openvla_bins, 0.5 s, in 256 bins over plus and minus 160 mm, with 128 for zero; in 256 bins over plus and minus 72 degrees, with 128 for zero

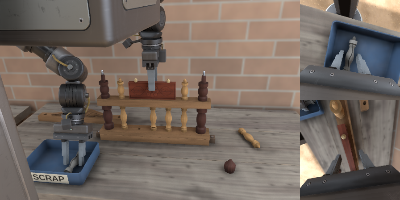R 10 -55 796, 4 91 41, 14 -41 90, 55. L -241 193 746, -2 100 7, -99 -3 14, 40. Camera 495, -4 -91 -41

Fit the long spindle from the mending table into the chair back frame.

161 92 102 136 137 137 116 128 128 128 128 128 128 92
